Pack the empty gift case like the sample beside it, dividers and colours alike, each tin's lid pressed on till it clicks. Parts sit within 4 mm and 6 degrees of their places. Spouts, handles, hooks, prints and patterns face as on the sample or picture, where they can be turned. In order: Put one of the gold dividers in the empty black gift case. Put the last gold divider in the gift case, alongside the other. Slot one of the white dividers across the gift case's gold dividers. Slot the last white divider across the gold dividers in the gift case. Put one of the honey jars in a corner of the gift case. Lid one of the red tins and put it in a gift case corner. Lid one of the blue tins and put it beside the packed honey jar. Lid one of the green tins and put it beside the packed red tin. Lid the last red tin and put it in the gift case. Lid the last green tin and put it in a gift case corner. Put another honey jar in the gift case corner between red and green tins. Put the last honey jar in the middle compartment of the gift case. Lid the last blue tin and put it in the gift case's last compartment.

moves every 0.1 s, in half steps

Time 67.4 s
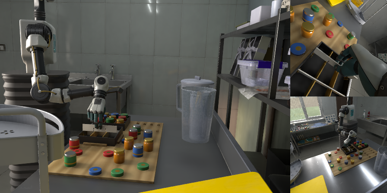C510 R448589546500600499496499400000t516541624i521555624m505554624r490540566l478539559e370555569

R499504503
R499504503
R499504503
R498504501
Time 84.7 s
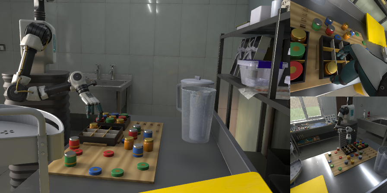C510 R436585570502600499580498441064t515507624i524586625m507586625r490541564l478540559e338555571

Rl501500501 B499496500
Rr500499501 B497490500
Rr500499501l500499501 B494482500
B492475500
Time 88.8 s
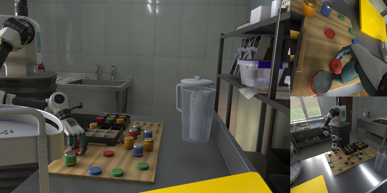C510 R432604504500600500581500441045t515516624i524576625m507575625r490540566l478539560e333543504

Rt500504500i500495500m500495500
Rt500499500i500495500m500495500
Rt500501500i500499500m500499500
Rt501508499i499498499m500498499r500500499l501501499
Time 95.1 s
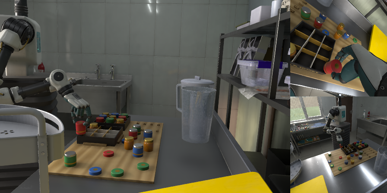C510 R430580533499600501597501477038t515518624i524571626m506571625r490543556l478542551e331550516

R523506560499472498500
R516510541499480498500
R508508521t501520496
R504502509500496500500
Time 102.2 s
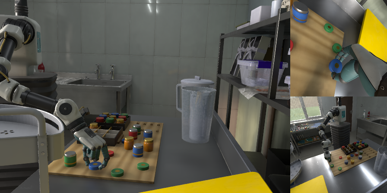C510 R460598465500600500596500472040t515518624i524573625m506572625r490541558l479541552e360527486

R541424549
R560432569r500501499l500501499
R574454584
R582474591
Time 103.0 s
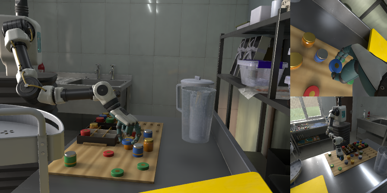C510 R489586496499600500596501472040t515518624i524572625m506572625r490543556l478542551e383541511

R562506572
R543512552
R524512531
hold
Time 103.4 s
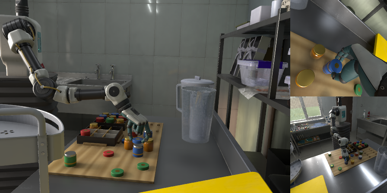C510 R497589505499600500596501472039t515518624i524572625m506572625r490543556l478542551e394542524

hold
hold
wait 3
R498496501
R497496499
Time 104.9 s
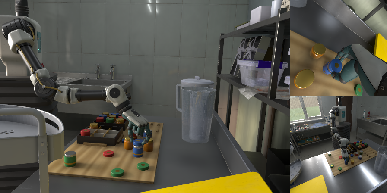C510 R497590504499600499596501472037t515519624i524572626m505571625r490542557l478542551e395542526

R498508501
R498510501
R496508502
R497508504
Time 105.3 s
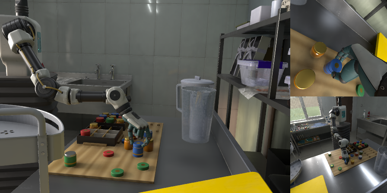C510 R497593504498600498596501472037t515519624i524572626m506571625r490543556l478542551e396542526

R499506503
R498506501
R496508502
R496512502
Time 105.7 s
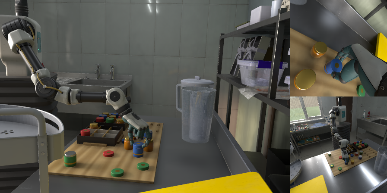C510 R498594505499600498596501472037t515519624i524572625m506571625r490543556l478542551e396542527

R496514502
R496516502
R496518502
R496520502
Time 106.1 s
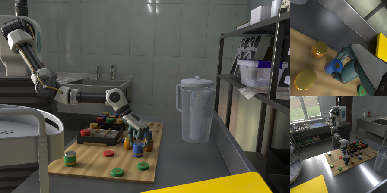C510 R498595504499600498596500472037t515519624i524572625m506571624r490543556l478542551e396542527

R496524502
R496526500
R494526501
R503500501500500500500
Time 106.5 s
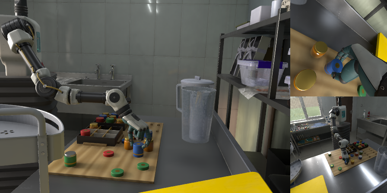C510 R498595504500600498596500472037t515519624i524571625m506570624r490543556l478542551e397542527

hold
hold
hold
hold
hold
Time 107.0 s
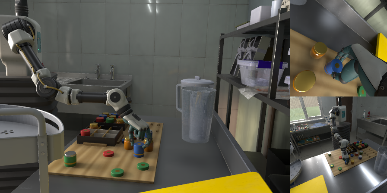C510 R498594504500600498596500472037t514519624i524571625m506570624r490543556l478542551e396542527

R499500503
R499486503t504537488i498481495m500484494
R498464501t504532491i498484496m500486496
R498434501t503528492i498485496m500487496
R492412506500498500500t503526494i498487497m500488497
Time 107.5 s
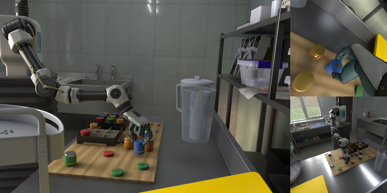C510 R499589504500600498596500472038t515518624i524572625m506571625r490543556l478542551e396542526

R467412527500490500500t502519496i499490498m500491497l500500499
R438428546500482500500
R414460566501474502500
R404480573501470502500
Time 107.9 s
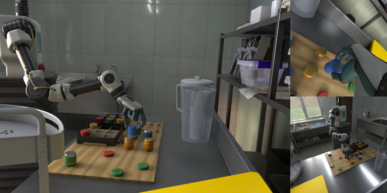C510 R489575512500600498598499482039t515518624i524572625m506571625r490543556l478542550e386545519

R401496579503470501500
R403498579503470501500
R401498579503468501500
R402498577501468502500
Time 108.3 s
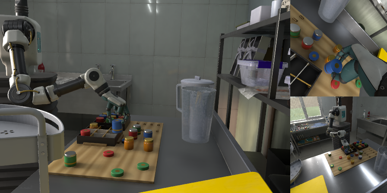C510 R470575527500600499600500502039t515518624i524572625m506571625r490543556l478542550e369549515

R403500579501470502500
R403500579501470502500
R401500579503468501500
R403500579503468501500
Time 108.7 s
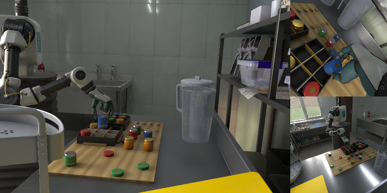C510 R451575541500600499597500523039t515518624i524572625m506571625r490543556l478542550e354553517

R410508575503470501500
R422518564501476502500
R447528546501484502500
R471532527501490502500
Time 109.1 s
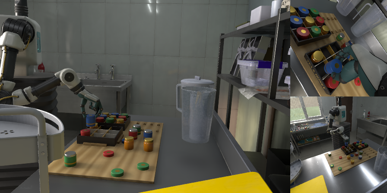C510 R435578554500600500592500538039t515518624i524572625m506571625r490543556l478542550e341557530

R490524512
hold
hold
hold
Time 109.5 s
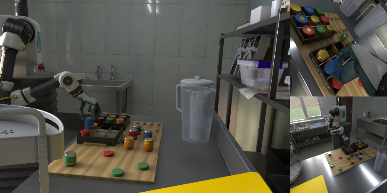C510 R434581555500600500592500540039t515518624i524572625m506571625r490543556l478542550e338558532

hold
hold
hold
R503498505
hold
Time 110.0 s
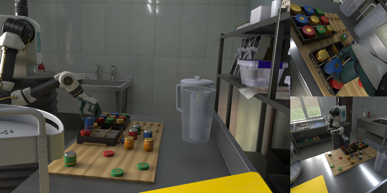C510 R434581555500600500592500540039t515518624i524572625m506571625r490543556l478542550e339558532

hold
hold
R503514501496500500500
R504530500492500502500
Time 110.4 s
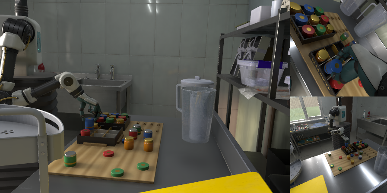C510 R434583555500600499592501540039t515518624i524572625m506571625r490543556l478542550e339558533

R505544502
R504548503
R501542502
R498528501
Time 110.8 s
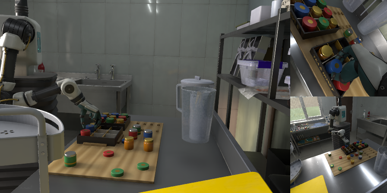C510 R435591555499600497592502540039t515518624i524572625m506571625r490543556l478542550e337559537

R499512503
hold
hold
hold
Rt501510499i499495499m500495499
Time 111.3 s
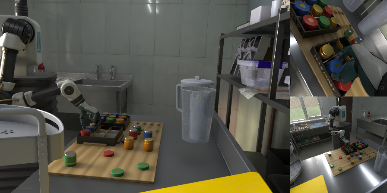C510 R435593555499600497592502540039t515518624i524572625m506571625r490543556l478542550e336559538

R501498502500502500500t500501500i500499500m500499500
Rt500498500i500502500m500502500
R501496502500500500500t500497500i500504500m500504500
R501482502500498500500t500491500i500512500m500512500r500499502l500499501
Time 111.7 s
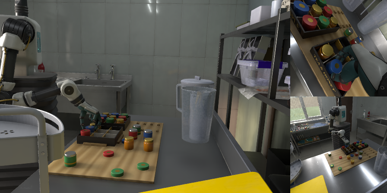C510 R435593555499600497592502539044t515515624i524574625m505573625r490543556l478542550e336559538

R504466498500500500500t501489500i500513500m500514500r500500504l500499503
R515458475500510500500t500494500i500509500m501510500r500499505l501498506
R525462450500522500500t500499500r500496505l501499504
R538474426500532500500t500502500r500497504
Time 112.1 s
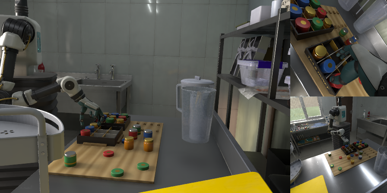C510 R437586550499600497594502534065t515506625i524586626m506586625r490541561l478540555e340557530

R545486414499538498500i499500500r500499504l500500502
R548494408499542498500r500501503
R547496408499542498500r500500502l500500502
R547496408499542498500r500500501l500500502
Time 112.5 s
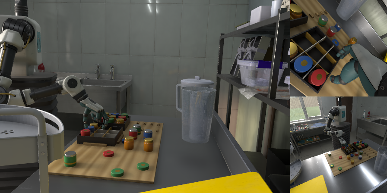C510 R446585532499600498600501507064t515508624i523586625m506586625r490540565l478540558e346550511

R547496408499542498500
R548498406501542497500
R548498406501542497500
R548498406500542500500
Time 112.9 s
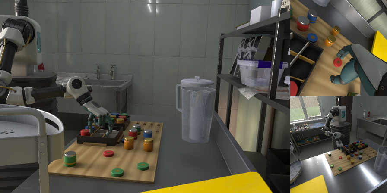C510 R455585513499600499598501479064t515508625i523586625m506586625r490540566l478540559e353543501

R548496408500542500500
R547496408499542498500
R546496407499542498500
R544498407499540498500
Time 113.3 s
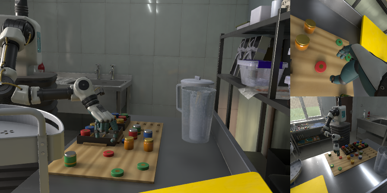C510 R465585494499600500588501452064t515508625i523586625m506586625r490540566l478540559e362540499

R546496407499540498500
R546496407497542499500
R545498409497542499500
R544504416499538498500
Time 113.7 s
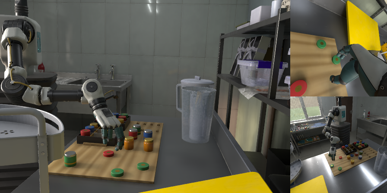C510 R473585478500600500573500432064t515508625i523586625m506586625r490540566l478540559e375539502

R539508425499534498500
R527516447500526500500
R516522465498516501500
R506516486
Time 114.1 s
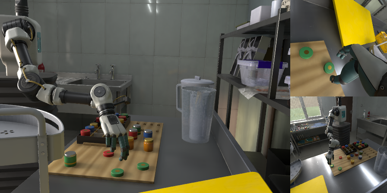C510 R480588463500600501557501418064t515508625i523586625m506586625r490540566l478540559e388537508

R501504497497502499500
hold
hold
hold
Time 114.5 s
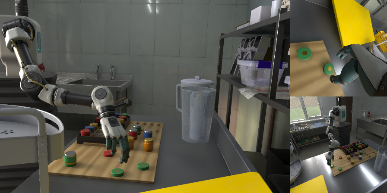C510 R480589463500600499556500417064t515508625i523586625m506586625r490540566l478540559e389537509

hold
hold
R496496502
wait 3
R496514502t500504500i500495500m500495500
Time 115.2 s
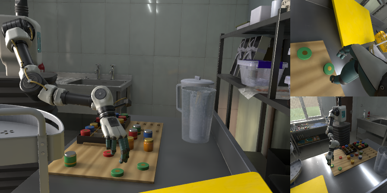C510 R480589462500600499556500417063t515508625i523586625m506586625r490540566l478540559e389537509

R495534503502502499500
R495554503t500504500i500495500m500495500
R498556501t500504500i500495500m500495500
R499548503t500504500i500495500m500495500
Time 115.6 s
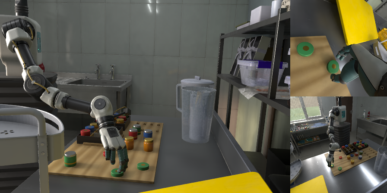C510 R480600462500600501555501417051t515513625i523579626m506579625r490540566l478540559e391538512

R499534503t500504500i500495500m500495500
R498516501t500504500i500495500m500495500
Rt500504500i500495500m500495500
Rt500504500i500495500m500495500
Rt500501500i500499500m500499500
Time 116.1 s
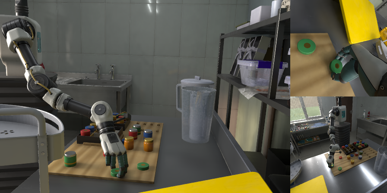C510 R480604462500600500555500417042t515516625i523573626m506573625r490540566l478540559e393538515

Rt500507499i500498499m500498499r500500499l501500500
Rt501513498i500496499m500496499r500500497l501500498
Rt501515497i499494498m500494498
Rt501513498i499493499r500500497l501500497
Rt501514498i499492499m500492498r500500497
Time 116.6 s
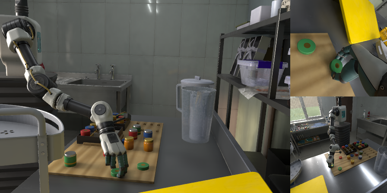C510 R480604462500600500555500417040t515518624i524573625m506573625r491540562l479540556e393538515

Rl500500498
Rr500500497l500500498
hold
Rr500500497l500501498
R496494502
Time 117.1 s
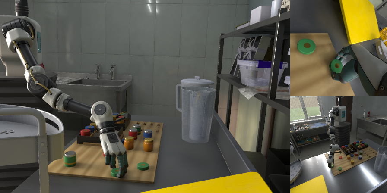C510 R480604462500600500555500417039t515518624i524572625m506572625r491540558l479540553e393538515

hold
Rr499501499l500501498
hold
hold
R496480502r500502499
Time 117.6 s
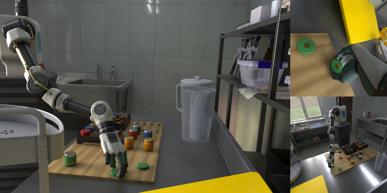C510 R480604462500600500555500417040t515518624i524572625m507572625r490541557l478542551e393538515

R495462503
R481440507500504500500
R462430514500512500500
R434432521500520500500
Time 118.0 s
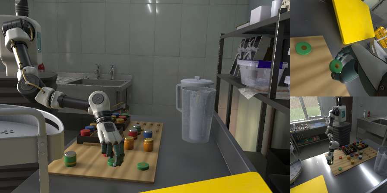C510 R475593464500600500551500414039t515518624i524572625m507572625r490542556l478542551e386539509

R414444529500526500500
R398464536501532502500
R392478539501534502500
R390492538501536502500
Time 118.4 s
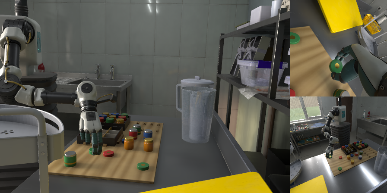C510 R459587469501600500535500406039t515518624i524572625m507572625r490542556l478542551e368538498

R391496537501534502500
R399500534501532502500
R410502530501528502500
R432506524501522502500
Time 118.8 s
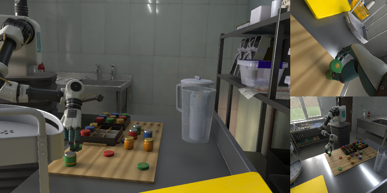C510 R437587476500600500512500401039t515518624i524572625m507572625r490542556l478542551e354533491

R452508516500516500500
R476506510500510500500
hold
hold
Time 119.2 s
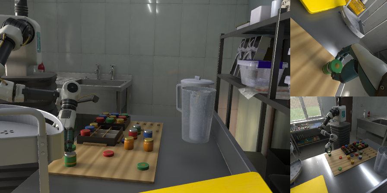C510 R432588478501600500506500400039t515518624i524572625m507572625r490542556l478542551e350532490

R501498502501500502500
hold
hold
R501500502t501525494i499488497m499488496r500501501l500500501
R501504502t503539487i498481494m499482493
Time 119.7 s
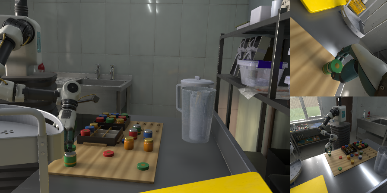C510 R432589478500600500506500400039t515518624i524572625m506572625r490542556l478542551e351532490

R501508502t504542484i498479493m499480492r500501500
R501510502t504543484i497478494m500479492
R501510502l500500499
R501510502
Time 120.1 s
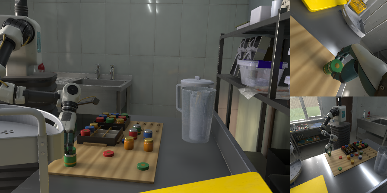C510 R432591478500600500506500400038t515519624i524571625m507572625r490543557l478542552e350534492

R501510502i497478493
R501508502
R501510502
R501512502
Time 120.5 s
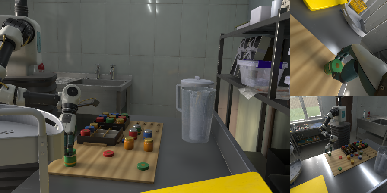C510 R432592478500600500507500400037t514519624i524571625m507572625r490543556l478542551e350536493

R501512502
R501508502
R499510503t507542484r499500499
R499514503
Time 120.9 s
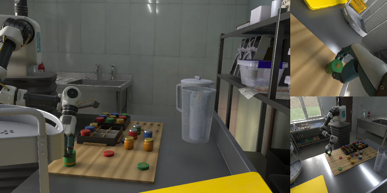C510 R433594478500600500506500400037t513519624i524571625m507572625r490543556l478542551e350537495

R499516503
R501516502
R501520502
R501524502t506542484
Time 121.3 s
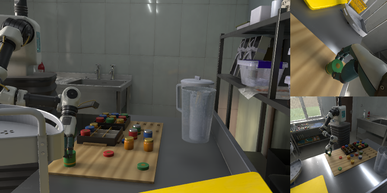C510 R433595478500600499507499400037t514519624i524570625m507571625r489543556l478542551e350538495

R503500501500500500500
R501498502
hold
hold
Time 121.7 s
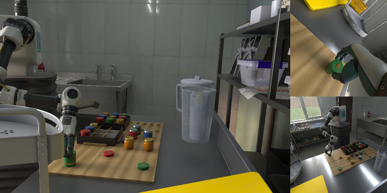C510 R433595477501600499507499400037t513519624i524570625m507572625r489543556l478542551e350538495

hold
hold
R500498504
R500484504t505536488i498482495m499483494
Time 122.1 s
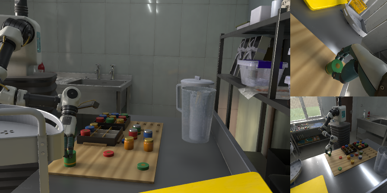C510 R433594477501600499507499400037t513519624i524571625m507572625r489543556l478542551e350538495

R500464504501500502500t504532491i498485496m499485495
R507434510501496502500t503528493i498486497m499487496
R514412520500488500500t502526493i498488497m500488496
R526400539500476500500t502521495i499489497m500490497
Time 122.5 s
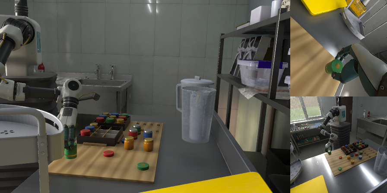C510 R434584479500600500510500400038t514518624i524571625m506572625r489543556l478542551e352529487

R533400555501466502500t501519496i499490498m500491498
R539410568501460502500
R540424574501458502500i498491498
R541436580502456499500
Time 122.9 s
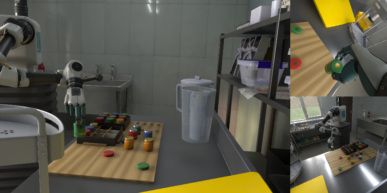C510 R440567491500600500534500406039t514518624i524571625m506572625r489543556l478542551e357521482

R539444585500456500500
R535448594500456500500
R531454605500458500500
R523460611500460500500
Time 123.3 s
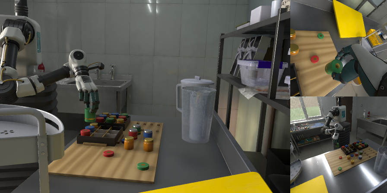C510 R447556508500600501560500420039t514518624i524571625m506572625r489543556l478542551e364542502

R517468616500462500500
R507476615500470500500
R497484608501478502500
R489492588499486503500
